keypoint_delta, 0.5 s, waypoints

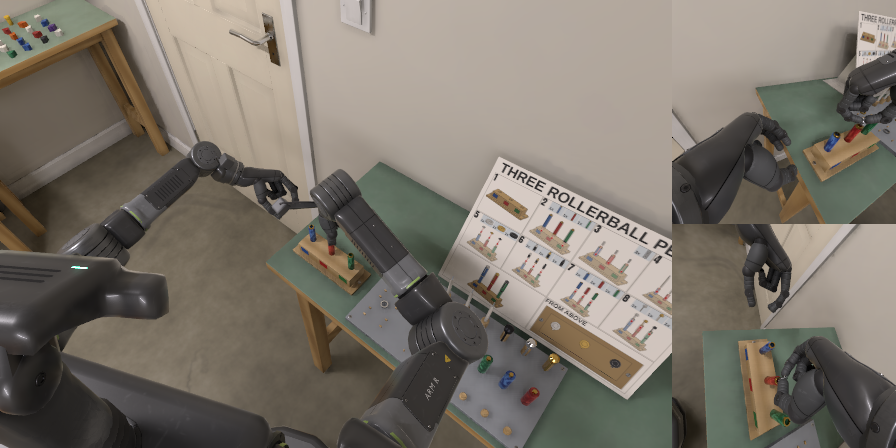R -49 784 565, 2 98 -20, -11 21 97, 0, tips 17 35 106, 19 54 108, 6 43 71, -10 40 63, -21 40 57. L -163 809 672, 43 74 -51, -76 -1 -65, 30, tips 15 -25 124, 23 -69 125, 6 -69 125, -10 -40 66, -21 -39 60. Base. Camera 868, -4 79 61, 100 5 0

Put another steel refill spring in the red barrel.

R501503498502500497501501506t500501499i500499499m500500500r500500500l500500500 L500500500496500497503500503t500500500i500500500m500500500r500500500l499500500 B500500500
